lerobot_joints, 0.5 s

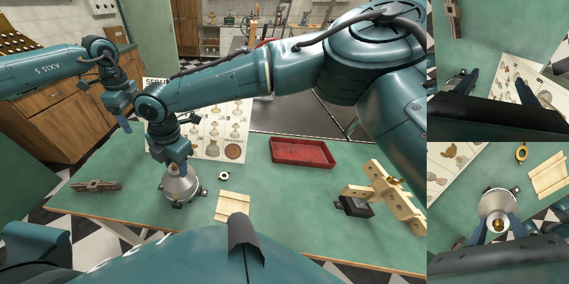R joints 113 -16 -109 82 117 -71 114, 346 157 1007, 0 -1 -100, -42 -91 1, 46. L joints 106 61 -99 94 -81 93 -53, 475 340 1059, 1 -2 -100, 100 6 1, 80. Torso joints 424. Base. Camera 111 13 1356, 71 11 -69, 15 -99 0
{"right_j1.pos": 112.8, "right_j2.pos": -15.6, "right_j3.pos": -108.6, "right_j4.pos": 81.8, "right_j5.pos": 116.9, "right_j6.pos": -70.9, "right_j7.pos": 114.1, "right_grip.pos": 42, "left_j1.pos": 106.0, "left_j2.pos": 60.9, "left_j3.pos": -99.2, "left_j4.pos": 94.4, "left_j5.pos": -81.4, "left_j6.pos": 93.3, "left_j7.pos": -53.1, "left_grip.pos": 72, "t1.pos": 423.8, "forward.pos": 0.0, "left.pos": 0.0, "turn_left.pos": 0.0}

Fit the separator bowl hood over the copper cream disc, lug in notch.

{"right_j1.pos": 112.8, "right_j2.pos": -15.5, "right_j3.pos": -108.5, "right_j4.pos": 81.8, "right_j5.pos": 116.9, "right_j6.pos": -70.9, "right_j7.pos": 114.1, "right_grip.pos": 60, "left_j1.pos": 106.0, "left_j2.pos": 60.9, "left_j3.pos": -99.2, "left_j4.pos": 94.4, "left_j5.pos": -81.4, "left_j6.pos": 93.3, "left_j7.pos": -53.1, "left_grip.pos": 72, "t1.pos": 423.9, "forward.pos": 0.0, "left.pos": -0.1, "turn_left.pos": 0.0}
